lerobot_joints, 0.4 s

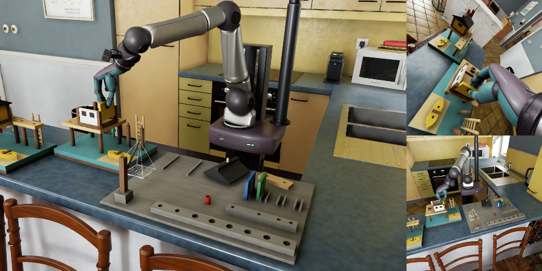R joints 14 22 -14 81 -34 64 77, 500 -315 201, 0 -4 -100, -3 -100 4, 4, tips 15 37 124, 24 56 126, 7 56 125, -10 43 56, -22 42 51. Torso joints 643. Base. Camera 1315 393 496, -85 -37 -36, -41 91 3
{"j1.pos": 13.6, "j2.pos": 21.5, "j3.pos": -14.5, "j4.pos": 80.8, "j5.pos": -33.9, "j6.pos": 64.2, "j7.pos": 77.0, "grip.pos": 4, "thumb_x.pos": 15.1, "thumb_y.pos": 37.2, "thumb_z.pos": 124.3, "index_x.pos": 23.9, "index_y.pos": 55.5, "index_z.pos": 125.5, "middle_x.pos": 6.7, "middle_y.pos": 56.0, "middle_z.pos": 124.9, "ring_x.pos": -10.0, "ring_y.pos": 42.9, "ring_z.pos": 55.9, "little_x.pos": -22.0, "little_y.pos": 42.3, "little_z.pos": 50.8, "t1.pos": 643.0, "forward.pos": 0.0, "left.pos": 0.0, "turn_left.pos": 0.0}

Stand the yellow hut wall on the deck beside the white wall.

{"j1.pos": 13.4, "j2.pos": 21.8, "j3.pos": -14.6, "j4.pos": 81.8, "j5.pos": -34.1, "j6.pos": 63.2, "j7.pos": 77.8, "grip.pos": 0, "thumb_x.pos": 16.2, "thumb_y.pos": 47.6, "thumb_z.pos": 121.1, "index_x.pos": 22.5, "index_y.pos": 50.1, "index_z.pos": 122.7, "middle_x.pos": 5.8, "middle_y.pos": 50.8, "middle_z.pos": 122.9, "ring_x.pos": -10.1, "ring_y.pos": 43.2, "ring_z.pos": 55.8, "little_x.pos": -21.6, "little_y.pos": 42.3, "little_z.pos": 50.7, "t1.pos": 643.0, "forward.pos": -0.2, "left.pos": 0.0, "turn_left.pos": 0.0}
